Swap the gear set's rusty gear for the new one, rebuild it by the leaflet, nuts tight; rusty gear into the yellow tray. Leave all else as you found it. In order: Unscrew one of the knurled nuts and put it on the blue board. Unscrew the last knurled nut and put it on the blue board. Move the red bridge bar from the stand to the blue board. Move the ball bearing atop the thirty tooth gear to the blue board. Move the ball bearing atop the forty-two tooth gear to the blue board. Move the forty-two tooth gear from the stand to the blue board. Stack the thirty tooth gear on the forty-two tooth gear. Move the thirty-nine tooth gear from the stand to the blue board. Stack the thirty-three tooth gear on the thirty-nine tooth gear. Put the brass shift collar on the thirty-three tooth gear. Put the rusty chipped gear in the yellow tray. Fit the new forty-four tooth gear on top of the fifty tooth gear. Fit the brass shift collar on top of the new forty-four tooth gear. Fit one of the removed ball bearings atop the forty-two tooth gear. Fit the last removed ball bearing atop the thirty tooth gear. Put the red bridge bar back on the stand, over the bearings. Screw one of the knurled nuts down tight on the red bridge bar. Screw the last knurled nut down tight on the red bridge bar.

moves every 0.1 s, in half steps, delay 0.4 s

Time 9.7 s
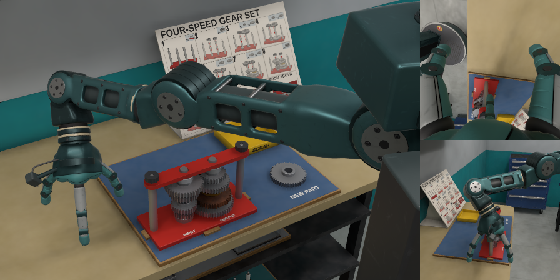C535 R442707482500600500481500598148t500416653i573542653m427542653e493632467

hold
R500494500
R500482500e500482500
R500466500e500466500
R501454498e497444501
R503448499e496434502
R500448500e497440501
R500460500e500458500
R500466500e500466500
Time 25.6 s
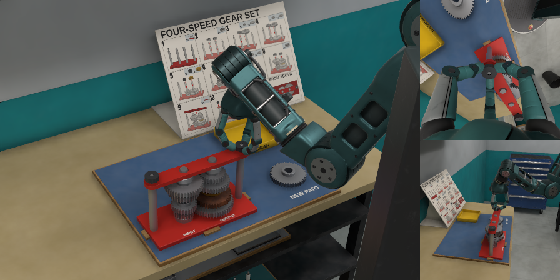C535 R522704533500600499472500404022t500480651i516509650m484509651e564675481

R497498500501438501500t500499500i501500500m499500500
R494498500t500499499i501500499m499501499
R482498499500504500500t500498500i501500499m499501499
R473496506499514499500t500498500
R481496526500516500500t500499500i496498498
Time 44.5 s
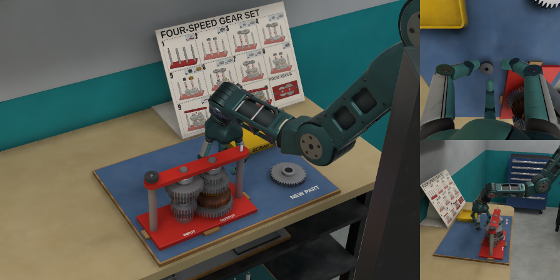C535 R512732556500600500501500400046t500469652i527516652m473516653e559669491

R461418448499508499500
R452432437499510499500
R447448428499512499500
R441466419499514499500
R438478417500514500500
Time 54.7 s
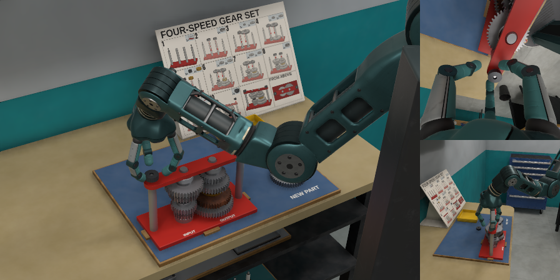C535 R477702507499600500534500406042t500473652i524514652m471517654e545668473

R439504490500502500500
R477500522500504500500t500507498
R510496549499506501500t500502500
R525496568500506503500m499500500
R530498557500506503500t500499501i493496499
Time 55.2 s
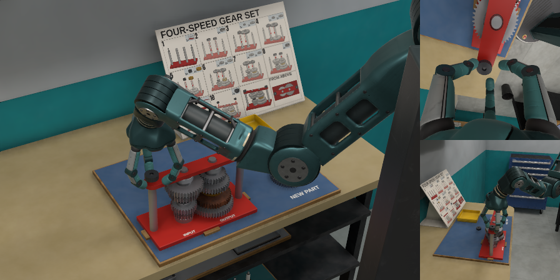C535 R471702501500600500529500404039t500470653i524514652m477513653e537662471

R533502511500506500500t500499500i492495498
R538504467501506499500i497498499
R545502444500504497500i500500499
R531502447500504497500i501501500m507496498
R487496469500506500500m507496498
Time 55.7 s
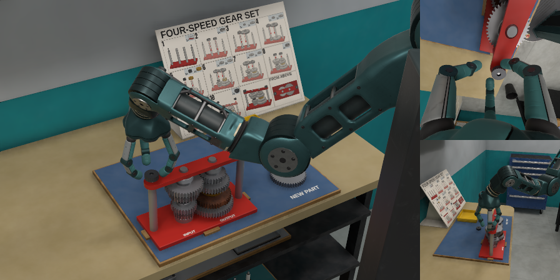C535 R474702511499600500524500403039t500473653i525514653m476514653e539664476

R451498488500506500500m502499499
R427500491500504500500
R436502499499504499500t500507498
R477502522500504500500t500507498
R515498546500504503500t500502499
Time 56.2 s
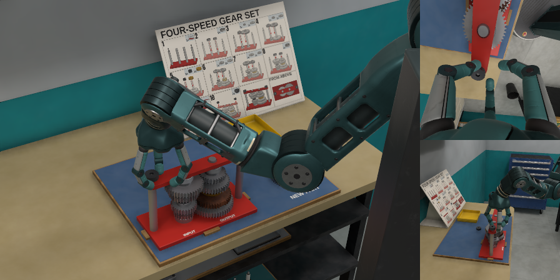C535 R478702501500600500517500402040t500469653i523514652m477513652e540664472

R534496563500506503500t500499501
R539498555501506501500t500499501i494497499
R536502508500506500500i492496498
R532504464500506500500i497498500
R537504439500504497500i499500500
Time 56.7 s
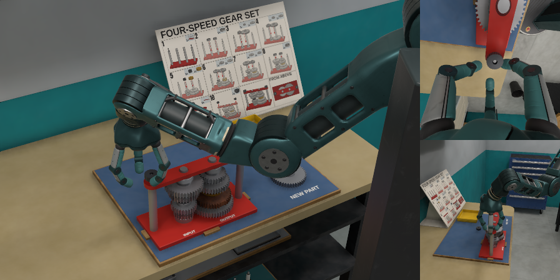C535 R470702505501600500513500401041t500474652i530517654m477513652e536661475

R524502444501504496500m507496499
R486498471501506499500m507496499
R450498493m502499500
R426500501499504501500t500502499
R437502507499504501500t500507498m499501500
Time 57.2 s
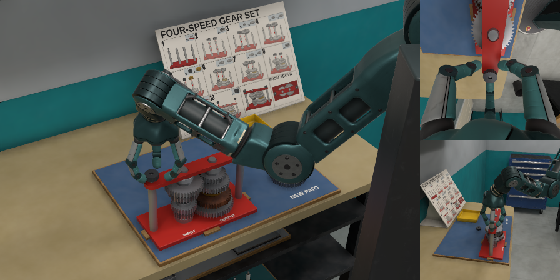C535 R479702502500600500507500400038t500473653i523513653m475514652e542666471

R480502525500504500500t500507498
R521498543500506500500t500501499
R541494559500506503500
R546498550500506503500t500499500
R536500505499506501500i493496497
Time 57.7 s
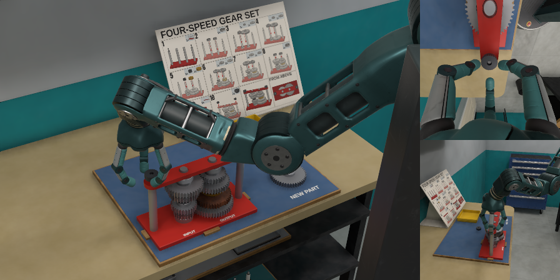C535 R468702503501600500502500400038t500473652i525515653m477513652e532658473

R528504460501506499500i498499499
R528504433501504496500
R517502440500504497500m507496499
R480498471500504500500m507496498
R449498500500504500500m502499499
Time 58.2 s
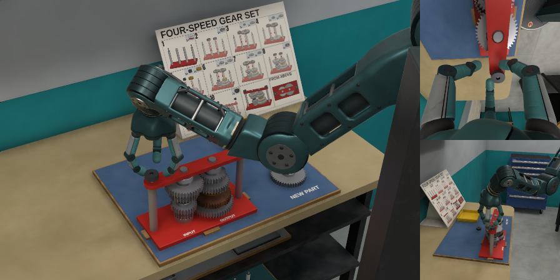C535 R476701510498600500496500400041t500473652i523513652m472516654e538663474

R428500511499504501500
R440502516497504500500t500507498m499501500
R483502528499504499500t500507499
R525498541501506501500t500502500
R549494553503506503500t500500501
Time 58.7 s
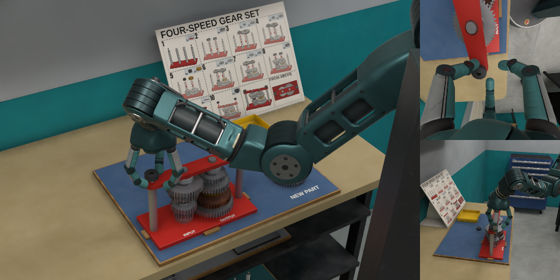C535 R474701502500600501490501400041t500466654i523513652m477513652e532658472

R550496540501506501500t500499500
R535500497499506501500i494496499
R521504457i498499500
R519506434500498497500m504498500
R507504444501498496500i501500500m508496499
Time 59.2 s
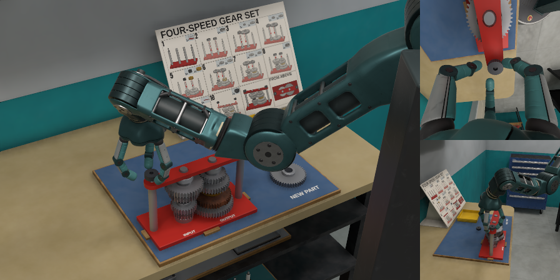C535 R474701509500600501486501401039t500473653i526515653m476514652e534659476

R476498476501506499500m506496499
R467498510500510500500m502499500
R475502531499510501500
R486506528t500505499m499501500
hold
